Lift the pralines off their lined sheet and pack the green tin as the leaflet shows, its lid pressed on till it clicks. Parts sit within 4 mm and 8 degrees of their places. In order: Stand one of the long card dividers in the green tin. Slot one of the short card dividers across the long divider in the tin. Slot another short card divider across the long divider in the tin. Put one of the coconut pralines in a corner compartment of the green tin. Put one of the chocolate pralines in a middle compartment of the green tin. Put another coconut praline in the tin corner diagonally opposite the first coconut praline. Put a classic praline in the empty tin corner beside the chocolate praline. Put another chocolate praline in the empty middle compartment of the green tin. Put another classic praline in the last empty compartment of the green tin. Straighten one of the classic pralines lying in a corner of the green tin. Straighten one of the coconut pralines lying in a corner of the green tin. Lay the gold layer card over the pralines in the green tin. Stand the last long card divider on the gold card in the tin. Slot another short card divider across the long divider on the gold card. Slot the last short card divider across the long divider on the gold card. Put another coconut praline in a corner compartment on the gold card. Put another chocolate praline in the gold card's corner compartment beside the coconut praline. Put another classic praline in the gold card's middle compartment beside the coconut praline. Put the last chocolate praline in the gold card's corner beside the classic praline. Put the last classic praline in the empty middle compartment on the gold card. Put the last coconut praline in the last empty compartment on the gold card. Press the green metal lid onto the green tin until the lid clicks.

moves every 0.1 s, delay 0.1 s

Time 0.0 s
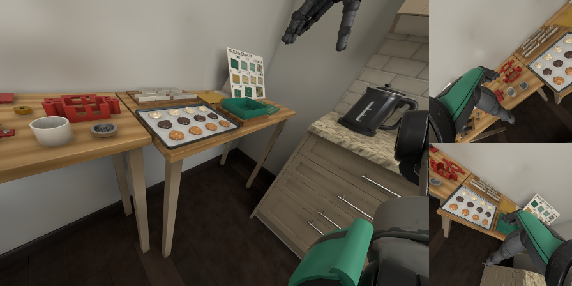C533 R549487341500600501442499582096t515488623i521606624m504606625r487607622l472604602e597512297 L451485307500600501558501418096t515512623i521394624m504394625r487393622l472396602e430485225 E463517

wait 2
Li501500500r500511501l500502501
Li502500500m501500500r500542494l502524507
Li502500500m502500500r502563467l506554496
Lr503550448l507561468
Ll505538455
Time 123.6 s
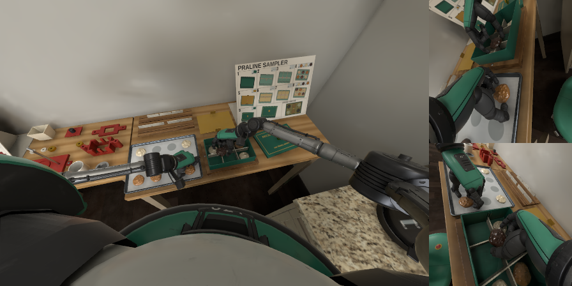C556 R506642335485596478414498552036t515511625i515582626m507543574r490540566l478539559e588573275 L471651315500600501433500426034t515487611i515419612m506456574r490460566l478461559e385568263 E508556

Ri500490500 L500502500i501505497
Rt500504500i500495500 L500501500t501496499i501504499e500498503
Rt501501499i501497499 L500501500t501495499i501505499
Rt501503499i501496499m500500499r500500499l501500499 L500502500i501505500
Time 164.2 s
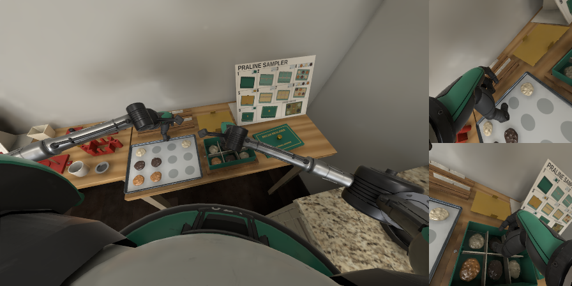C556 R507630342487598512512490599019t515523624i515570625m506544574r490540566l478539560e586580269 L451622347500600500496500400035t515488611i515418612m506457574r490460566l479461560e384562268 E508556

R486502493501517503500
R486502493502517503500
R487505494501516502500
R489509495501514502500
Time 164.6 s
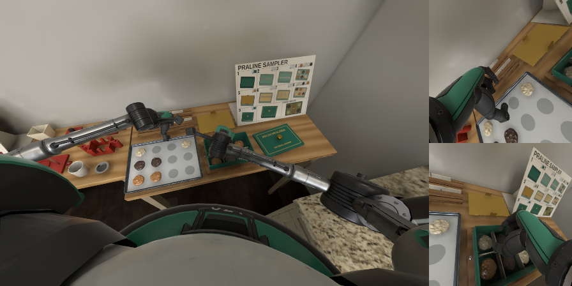C556 R501631339486598517538489592019t515523624i515570625m506544574r490540566l478539560e577585269 L451622347500600500496500400035t515488611i515418612m506457574r490460566l479461560e384562268 E508556

R493515498501509501500
R496519499
R499512500
hold
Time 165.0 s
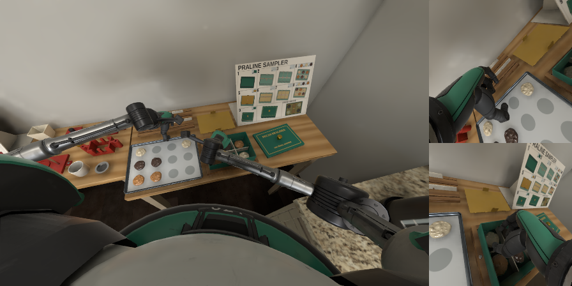C556 R498637338487597519548489587019t515523624i515570625m506544574r490540566l478539560e569589267 L451622347500600500496500400035t515488611i515418612m506457574r490460566l479461560e384562268 E508556

hold
hold
hold
R499508502e499498502
R498515504499500501500
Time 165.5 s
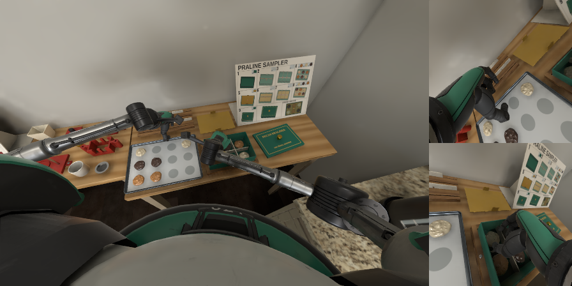C556 R498638338487597520547489587019t515523624i515570625m506544574r490540566l478539560e569589267 L451622347500600500496500400035t515488611i515418612m506457574r490460566l479461560e384562268 E508556

R498517505
R498516504
R499509502500499500500
hold
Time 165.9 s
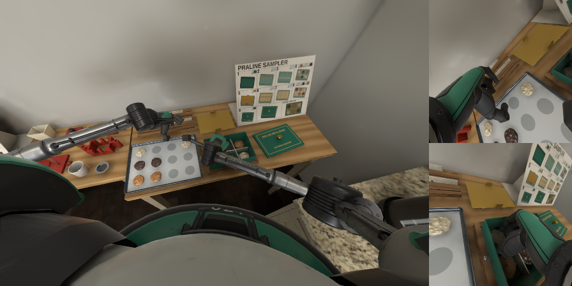C556 R497645340486597518547490588019t515523624i515571625m506544574r490540566l478539560e567590267 L451622347500600500496500400035t515488611i515418612m506457574r490460566l479461560e384562268 E508556

R500500500
hold
Rt499500501
Rt500501500i500499500
Rt500503500i500497500m500500499r500500498l501500499
Rm500500498l501500498
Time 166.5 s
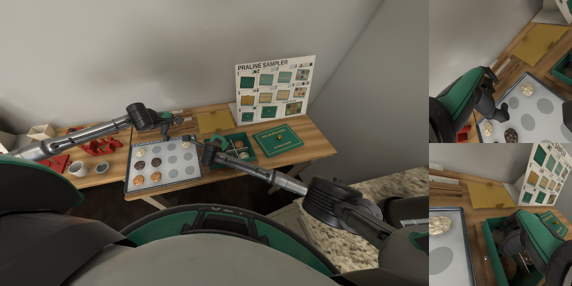C556 R497645340486597518547490588019t515523624i515570625m506544574r490540566l478539559e567590268 L451622347500600500496500400035t515488611i515418612m506457574r490460566l479461560e384562268 E508556

Rm500500497r500500497
Rt500503499i500497499l500500498
hold
Rm500500499r500501499
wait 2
R499500499
R497500499500501500500
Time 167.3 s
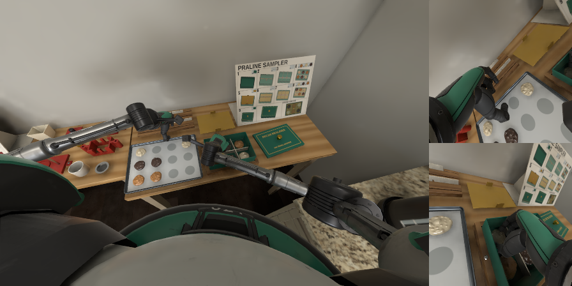C556 R497645340486597518547490588018t515524624i515569625m507544570r490541562l479539557e567590268 L451622347500600500496500400035t515488611i515418612m506457574r490460566l479461560e384562268 E508556

R496501499
R496501498
R496501498
hold
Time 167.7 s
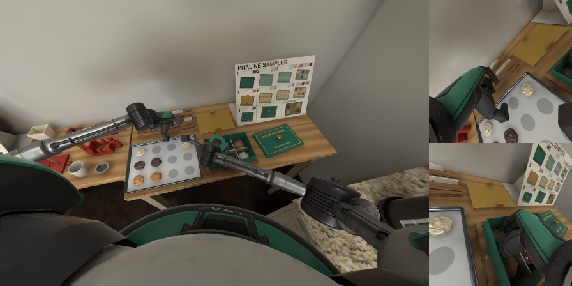C556 R496645340486597519548490587016t514526623i515570625m507544570r490541562l479539557e565590267 L451622347500600500496500400035t515488611i515418612m506457574r490460566l479461560e383562268 E508556

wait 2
Rt501500500i500499500
Rt500499500i500501500
hold
R497499499
R497491497
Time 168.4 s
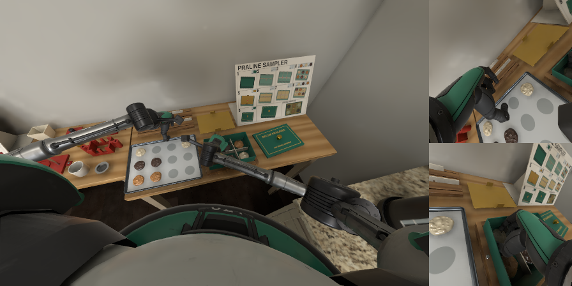C556 R496645340486597518547490588015t512527623i515571625m507544570r490541562l479539557e565590267 L451622347500600500496500400035t515488611i515418612m506457574r490460566l479461560e383562268 E508556

R497481495501499499500t501498500
R498477495501496499500
R498478497500493499500t503497501e510493506
R500480500499488497500t502497501e514490508
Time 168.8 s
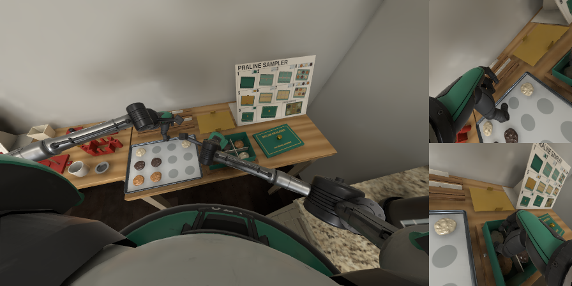C556 R495638338486597518543489589017t513526623i515571625m507544570r490541562l479539557e568589268 L451622347500600500496500400035t515488611i515418612m506457574r490460566l479461560e384562268 E508556

R503481502499484496500m500500502r500500502l500500501e518488508
R509487504499482497500t500498500l500500502
R513492506498481497500m500500502r500500502
R517495507498481497500i500501500m500500502r500500502
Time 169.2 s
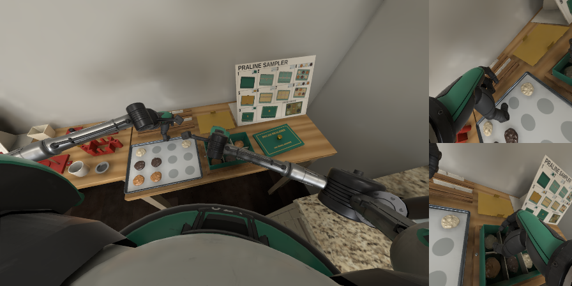C556 R498631339488598513517489598020t514523624i515571625m507544572r490541564l478539558e578583271 L451622347500600500496500400035t515488611i515418612m506457574r490460566l479461560e384562268 E508556

R519497508499481497500t501499500l501500501
R520497509499481497500m500500502
R520497509499482497500
R520498508499482497500
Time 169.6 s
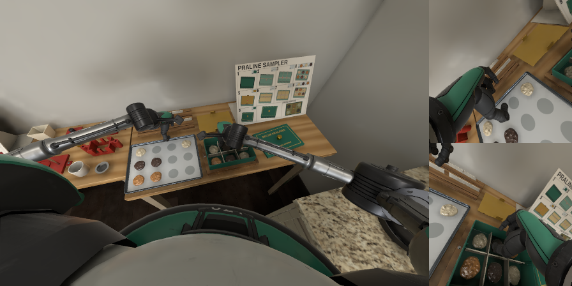C556 R507630343490599508488491599021t515522624i515572625m507543574r490541566l479539559e589576271 L451622347500600500496500400035t515488611i515418612m506457574r490460566l479461560e384562268 E508556

R520499508499481497500e520479503
R520498509499481497500
R520498509498482497500
R519498508498482497500
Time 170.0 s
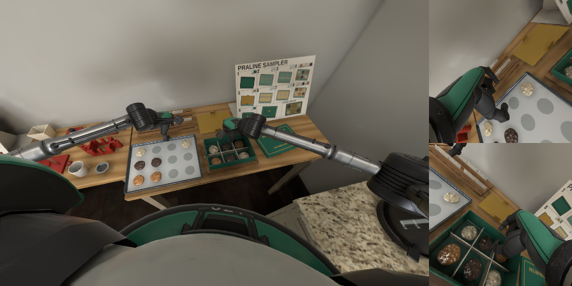C556 R514629346493600504463494593021t515522624i515572625m507544574r490541566l479539559e595570272 L451622347500600500496500400035t515488611i515418612m506457574r490460566l479461560e384562268 E508556

R519497508499481497500
R520498508499482496500
R518498508499483497500
R514499506499486498500
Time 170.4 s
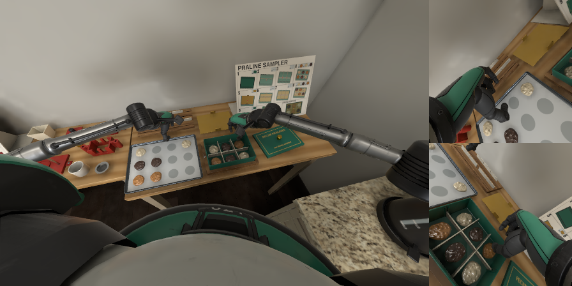C556 R523628349498600501439498579021t515522624i515572625m507544574r490541566l479539559e599562274 L451622347500600500496500400035t515488611i515418612m506457574r490460566l479461560e384562268 E508556

R510499504499490498500
R505499502500495499500
hold
hold
